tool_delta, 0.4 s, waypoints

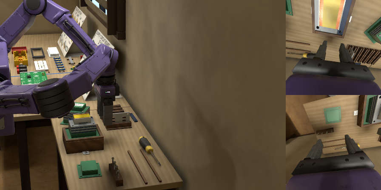R -118 616 1441, 0 100 0, -27 0 96, 72. L -149 701 1678, -2 100 0, -28 0 96, 42. Base. Camera 1591, 1 35 94, 100 -2 0

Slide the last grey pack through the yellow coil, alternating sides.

R499500500500500500500 L421592499500499500478 B500500500
